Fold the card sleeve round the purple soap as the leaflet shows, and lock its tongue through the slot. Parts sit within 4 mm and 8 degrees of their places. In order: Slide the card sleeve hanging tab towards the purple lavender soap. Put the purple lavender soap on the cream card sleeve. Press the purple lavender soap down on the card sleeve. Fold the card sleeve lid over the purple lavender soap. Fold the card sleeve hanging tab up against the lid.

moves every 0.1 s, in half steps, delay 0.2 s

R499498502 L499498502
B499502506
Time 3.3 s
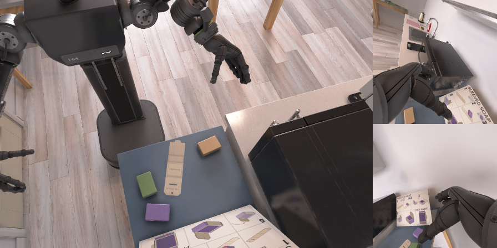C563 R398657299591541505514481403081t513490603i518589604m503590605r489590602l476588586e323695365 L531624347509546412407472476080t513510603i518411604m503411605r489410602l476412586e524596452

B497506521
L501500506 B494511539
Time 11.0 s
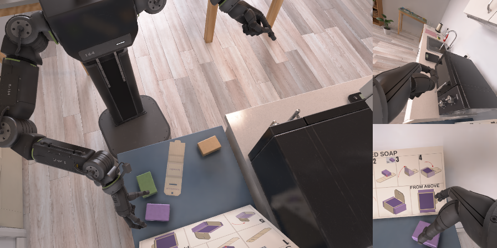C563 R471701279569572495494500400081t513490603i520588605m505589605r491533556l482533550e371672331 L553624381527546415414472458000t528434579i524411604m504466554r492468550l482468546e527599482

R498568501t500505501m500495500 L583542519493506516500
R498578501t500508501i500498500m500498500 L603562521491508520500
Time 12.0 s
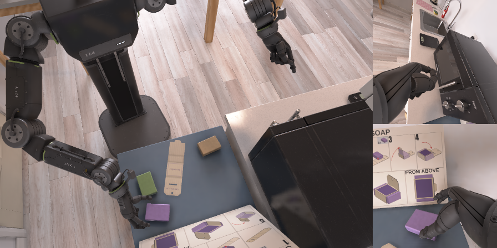C563 R471719279569572496494500400073t513497604i520582605m505582605r491533556l482533550e374680335 L580656376497545411416451479000t528434579i524411604m504466554r492468550l482468546e542645481

R497498500 L451598406503538500500
L438588403503538497500
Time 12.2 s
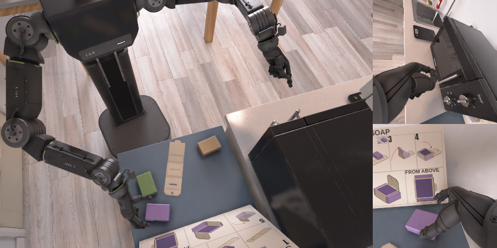C563 R472719279569572496494500400073t513497604i520582605m505582605r491533556l482533550e374680335 L578666369487545412415450487000t528434579i524411604m504466554r492468550l482468546e543657474

L427580402503540495500
L420574403504540492500
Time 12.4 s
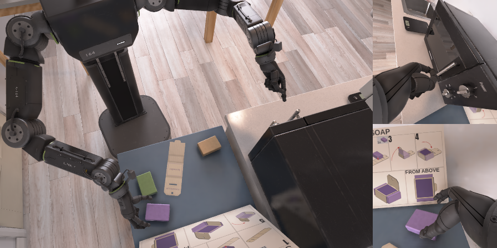C563 R471719279569572496494501400073t513497604i520582605m505582605r491534556l482533550e374679335 L573674361478546414414450495000t528434579i524411604m504466554r492468550l482468546e543664468

L413566404502540490500
L407562406503540487500
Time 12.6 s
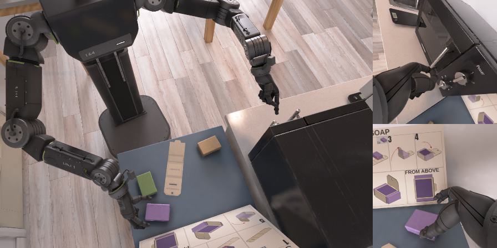C563 R471719279569572496494501400073t513497604i520582605m505582605r491534556l482533550e374679335 L567680353469548418413451505000t528434579i524411604m504466554r492468550l482468546e542670461

L399558409501540486500
L396556412500540484500
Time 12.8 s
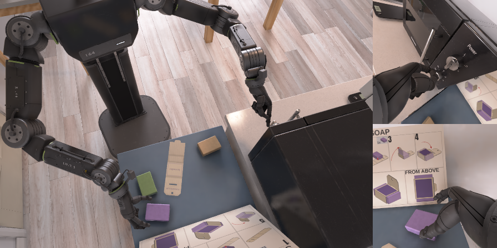C563 R471719279569572496494501400073t513497604i520582605m505582605r491533556l482533550e374679335 L560686346461549422412454514000t528434579i524411604m504466554r492468550l482468546e541675455

L393552417499540483500
L391554419500540482500e474532428
